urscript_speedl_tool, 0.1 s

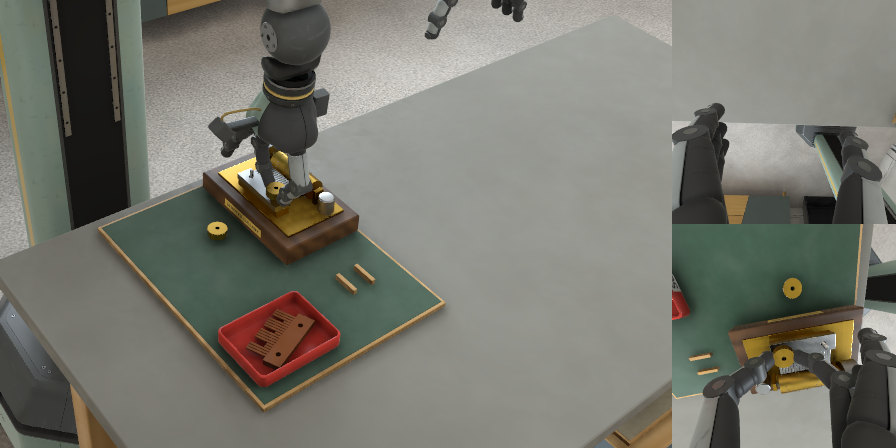R -12 749 939, -5 100 7, -57 -8 82, 18, tips 0 -19 144, 23 86 141, 0 17 146, -23 88 141. L 254 652 1242, 0 100 0, -80 0 -60, 126, tips 0 76 145, 23 -74 147, 0 -74 147, -23 -74 147. Base. Camera 830, 6 65 76, 100 -8 0

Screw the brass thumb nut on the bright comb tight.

speedl(in_tool([0.006, -0.002, 0.002, -0.03, -0.22, 2.20]), a=5) # right
rq_move(248) # right
set_thumb([0.000, 0.000, 0.000]) # right
set_index([0.000, -0.013, 0.006]) # right
set_middle([0.000, 0.000, 0.000]) # right
set_ring([0.000, 0.000, 0.000]) # right
speedl(in_tool([0.000, 0.000, 0.000, 0.00, 0.00, 0.00]), a=5) # left
rq_move(0) # left
set_thumb([0.000, 0.000, 0.000]) # left
set_index([0.000, 0.000, 0.000]) # left
set_middle([0.000, 0.000, 0.000]) # left
set_ring([0.000, 0.000, 0.000]) # left
set_base([0.000, 0.000, 0.00])
